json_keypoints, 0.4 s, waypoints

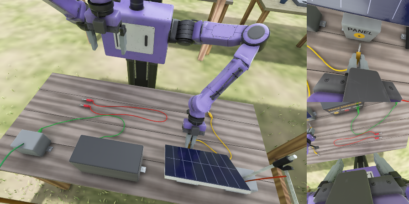R 357 -31 422, 0 0 -100, 0 -100 0, 94. L 503 344 57, 54 0 -84, 0 -100 0, 12. Base. Camera 823 177 772, -60 -4 -80, -16 99 6
{"right": {"points": [357.2, -31.4, 541.6, 357.3, 25.7, 421.7, 357.1, -88.3, 421.6]}, "left": {"points": [437.4, 343.2, 157.2, 502.8, 327.3, 56.5, 502.7, 359.8, 56.6]}, "base": [0.0, 0.0, 0.000]}

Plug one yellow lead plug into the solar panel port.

{"left": {"points": [453.8, 348.3, 155.9, 519.2, 339.1, 55.2, 519.0, 359.4, 55.2]}, "base": [0.2, 0.0, 0.000]}
